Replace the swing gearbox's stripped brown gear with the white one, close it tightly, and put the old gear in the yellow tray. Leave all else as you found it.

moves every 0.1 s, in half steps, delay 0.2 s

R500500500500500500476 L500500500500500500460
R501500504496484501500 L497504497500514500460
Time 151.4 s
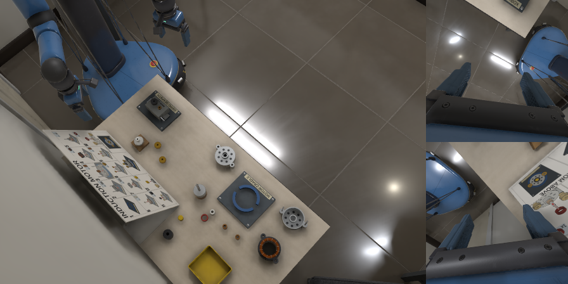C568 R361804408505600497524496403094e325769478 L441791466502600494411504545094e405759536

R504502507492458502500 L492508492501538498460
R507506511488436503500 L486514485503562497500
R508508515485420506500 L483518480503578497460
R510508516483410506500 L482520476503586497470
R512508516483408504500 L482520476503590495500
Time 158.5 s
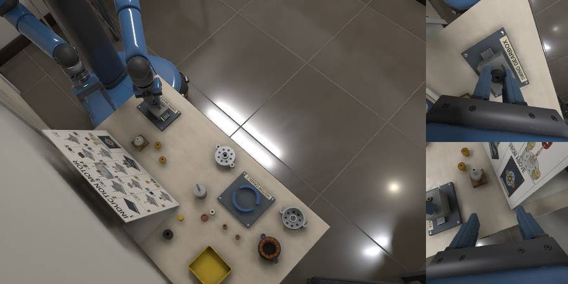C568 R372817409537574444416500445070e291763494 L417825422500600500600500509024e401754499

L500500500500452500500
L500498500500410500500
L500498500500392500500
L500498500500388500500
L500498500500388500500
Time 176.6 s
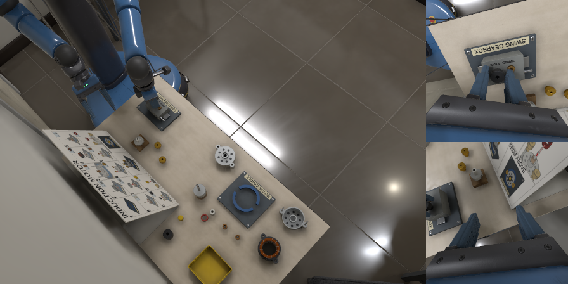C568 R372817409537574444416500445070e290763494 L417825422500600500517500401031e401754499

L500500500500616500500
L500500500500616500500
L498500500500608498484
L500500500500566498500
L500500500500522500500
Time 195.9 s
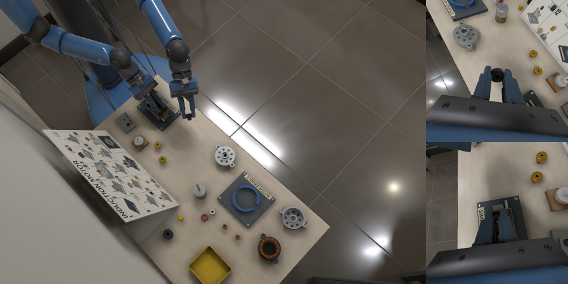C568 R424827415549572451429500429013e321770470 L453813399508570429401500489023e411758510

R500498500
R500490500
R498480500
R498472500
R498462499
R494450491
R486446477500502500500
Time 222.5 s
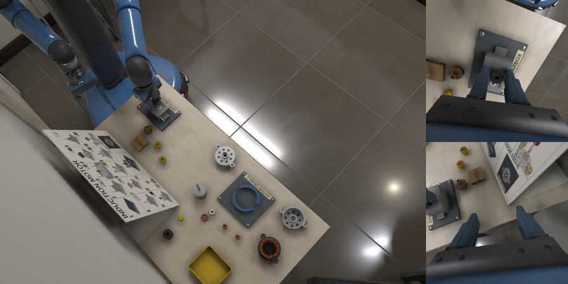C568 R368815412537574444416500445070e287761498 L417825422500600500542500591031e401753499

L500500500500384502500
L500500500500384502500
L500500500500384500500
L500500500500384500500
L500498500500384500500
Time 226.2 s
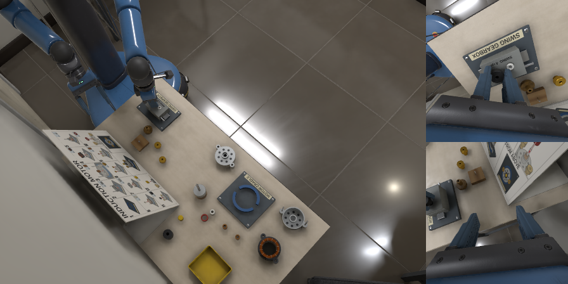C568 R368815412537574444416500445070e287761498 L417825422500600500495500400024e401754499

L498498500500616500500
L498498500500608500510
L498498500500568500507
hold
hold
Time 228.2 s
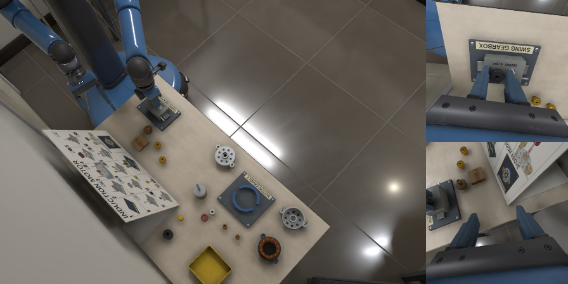C568 R368815412537574444416500445070e287761498 L417825422500600500580500439031e401754499

L500498500500384500500
L500498500500384500500
L500500500500384500500
L500500500498384500500
L500500500498384500500
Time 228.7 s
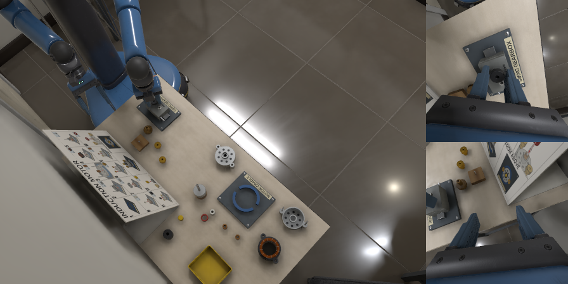C568 R368815412537574444416500445070e287761498 L417825421500600500589500545031e401753499

L500500502500384502500
L500500500500384502500
L500498500500384500500
L498498500500384500500
L498500500500384500500
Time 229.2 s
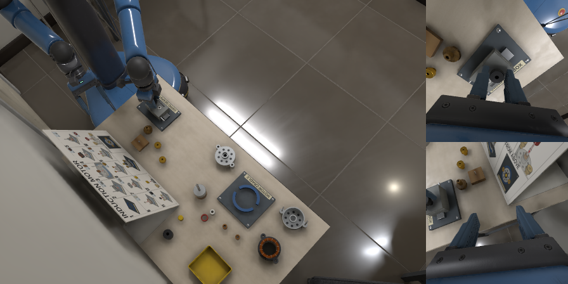C568 R368815412537574444416500445070e287761498 L417825421500600500499500600031e401753499

L500500500500384500500
L500500500500384500500
L500500500498384500500
L500498500498392500484
L500498502500434500500
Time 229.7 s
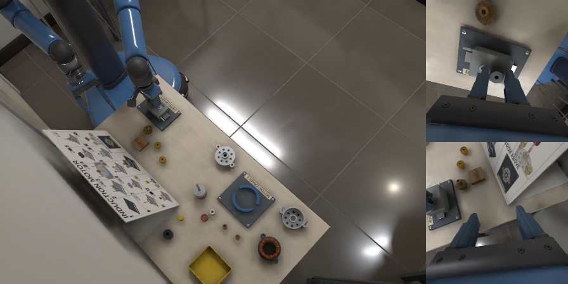C568 R368815412537574444416500445070e287761498 L417825421500600500410500543031e401754499

hold
L500500500500498500500
hold
hold
hold
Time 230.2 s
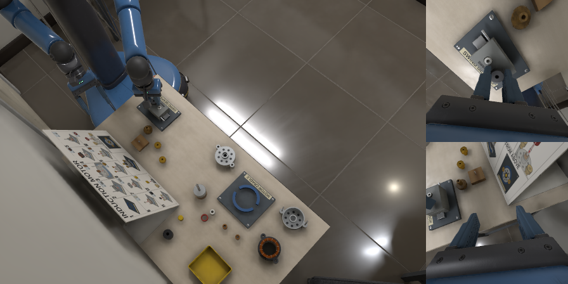C568 R368815412537574444416500445070e287761498 L417825422500600500400500503023e401754499

hold
L498500500500550500500
L498500500500598500500
L498500500500614500500
L498500500500616500500
L498500500500616500500
L498500500500616498500
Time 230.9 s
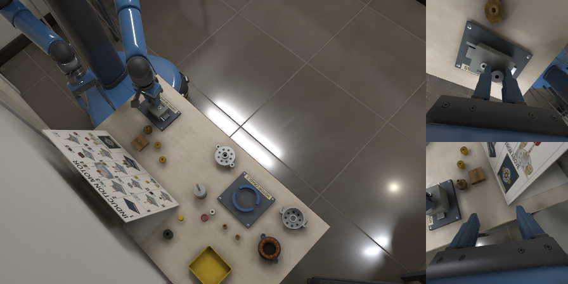C568 R368815412537574444416500445070e287761498 L417825422500600500434500575023e401754499

L498500500500616498500
L498500500500618500500
L498500500500618500500
L498500500500616500500
L498500500500616500500
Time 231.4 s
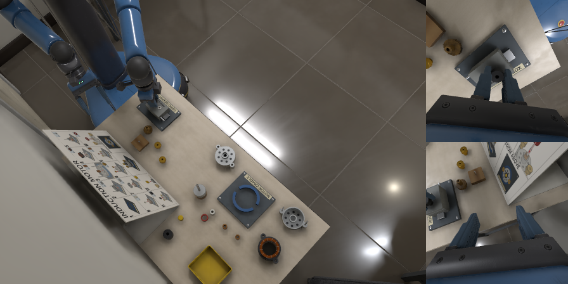C568 R368815412537574444416500445070e287761498 L417825422500600500529500596023e401754499

L498500500500616498500
L498500500500616498500
L498500500500616500500
L498500500502616500500
L498500500500616498500
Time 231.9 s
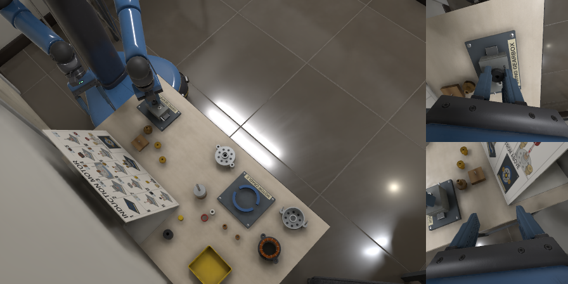C568 R368815412537574444416500445070e287761498 L417825421500600500599500516023e401754499

L498500500500616498500
L498500500500616498500
L498500500500616498500
L500500500500616498500
L500500500500616498500
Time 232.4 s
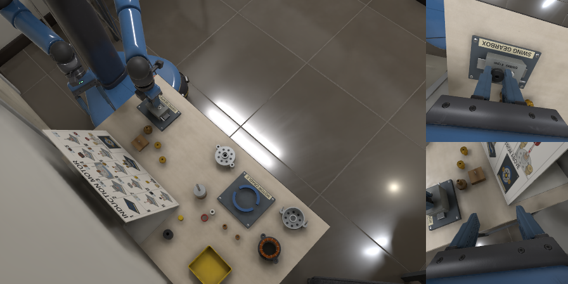C568 R368815412537574444416500445070e287761498 L417825422500600500558500419023e401754499

L500500500500616498500
L500500500500616500500
L500500500500616500500
L500500500500616500500
L500500500500608500510
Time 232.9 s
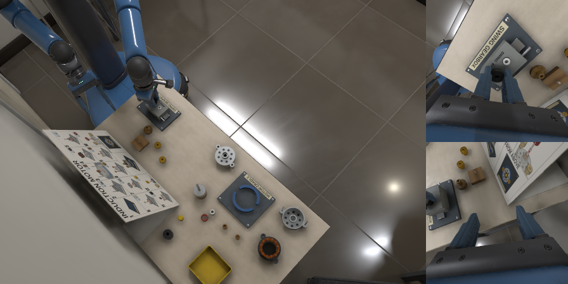C568 R368815412537574444416500445070e287761498 L417825422500600500452500412023e401753499

L498500500500568498508
hold
L498500500500504500500
hold
hold
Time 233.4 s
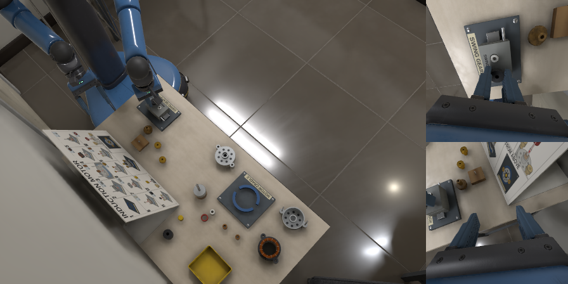C568 R368815412537574444416500445070e287761498 L417825422500600500409500458031e401754499

L502500500500490500500
L502500500500450500500
L500500500500406500500
L500500500500388500500
L500498500500384500500
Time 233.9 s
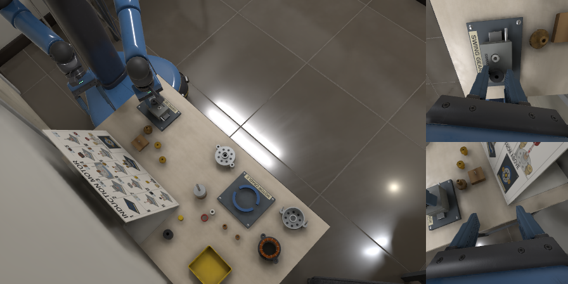C568 R368815412537574444416500445070e287761498 L417825422500600500424500435031e401754499

L500498500500384500500
L500500500500384500500
L500500500498384500500
L500500500498384500500
L500500500500384502500
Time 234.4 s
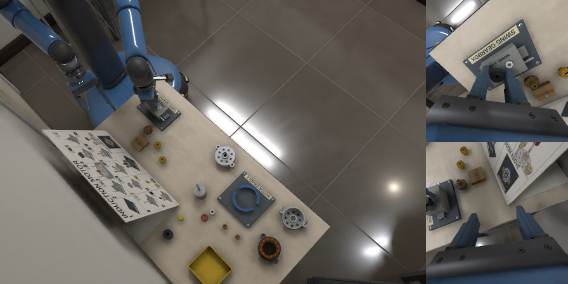C568 R368815412537574444416500445070e287761498 L417825421500600500535500406031e401754499

L500500500500384502500
L500498500500384500500
L500498500500384500500
L500500500500384500500
L500500502500384502500
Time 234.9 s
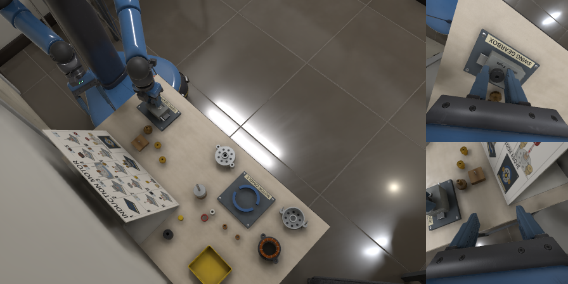C568 R368815412537574444416500445070e287761498 L417825421500600500598500479031e401754499

L498500500500384502500
L500500500500384500500
L500498500500384500500
L500498500500384500500
L500500500500384500500
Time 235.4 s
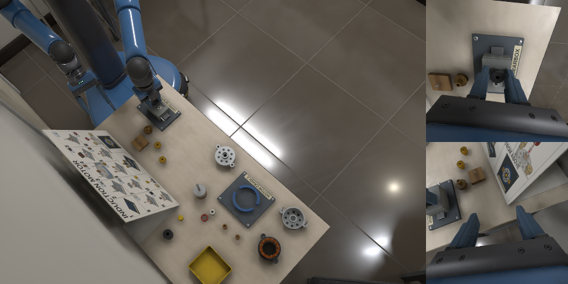C568 R368815412537574444416500445070e287761498 L417825421500600500561500579031e401753499

L500500500500384500500
L500500500498384500500
L500500500498384500500
L500500502500384500500
L500498500500384500500
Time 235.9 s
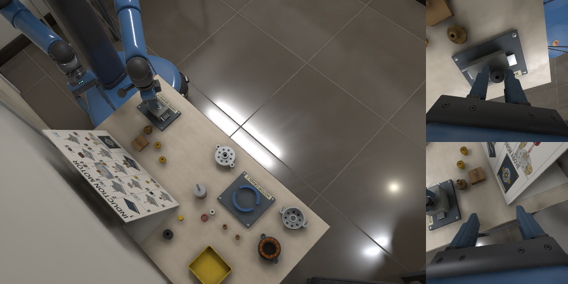C568 R368815412537574444416500445070e287761498 L417825421500600500446500584031e401754499

L498498500500384500500
L500500500500392500484
L500500500500434500500
L500500500500478500500
hold
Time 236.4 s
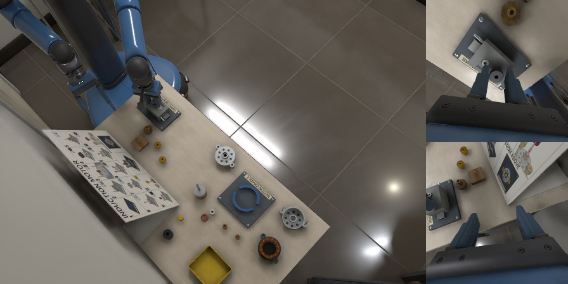C568 R368815412537574444416500445070e287761498 L417825422500600500400500507031e401753499

hold
hold
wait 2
L498500500500550500500
L498500500500598500500
L498500500500614500500
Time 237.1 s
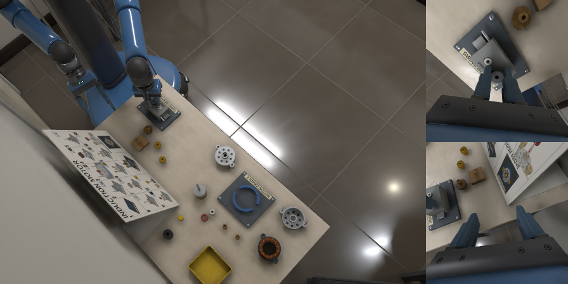C568 R368815412537574444416500445070e287761497 L417825421500600500402500519024e401753499

L498500500500616500500
L500500500500616500500
L500500500500616500500
L500500500500616500500
L500500500500616500500
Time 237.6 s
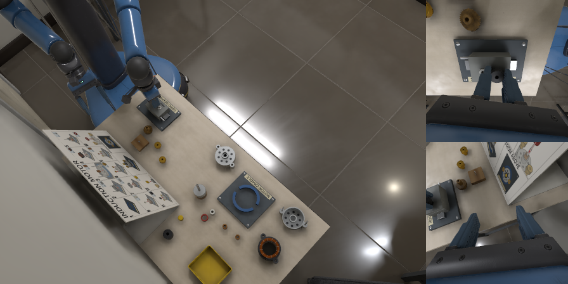C568 R368815412537574444416500445070e287761498 L417825422500600500462500593024e401754499

L500500500500616500500
L500500500500616498500
L500500500500618498500
L500500500500616500500
L500500500500616500500
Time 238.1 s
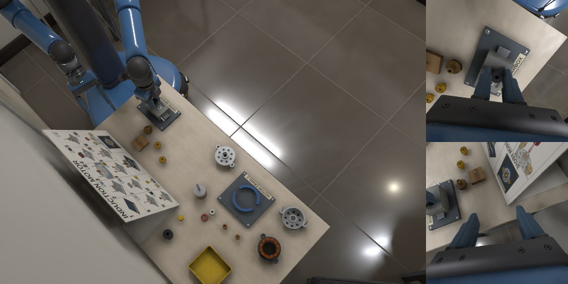C568 R368815412537574444416500445070e287761498 L417825422500600500575500566024e401754499

L500500500500616500500
L498500500500616498500
L498500500500616498500
L498500500500616498500
L498500500500616498500
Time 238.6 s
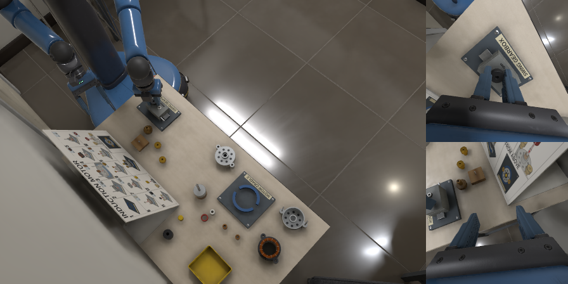C568 R368815412537574444416500445070e287761497 L417825422500600500596500472024e401754499

L498500500500616498500
L498500500500618498500
L498500500500618498500
L498500500500616498500
L498500500500616500500
